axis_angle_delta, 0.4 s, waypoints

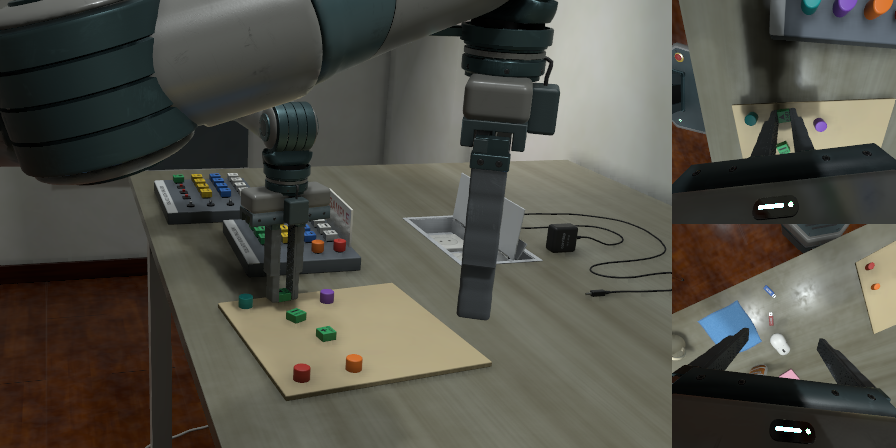R 673 -342 283, 0 0 -100, 29 96 0, 128. L 525 228 24, 0 0 -100, 90 43 0, 21. Base. Camera 491 -1001 534, 9 95 -31, 100 -7 5

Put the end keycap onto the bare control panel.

right position: 0.0 0.0 0.0; rotation: -0.95 -0.30 0.03 0.1
left position: -1.6 4.3 4.7; rotation: 0.02 -0.03 1.00 14.7; gripper: 0.0
base: 0.0 0.0 0.0
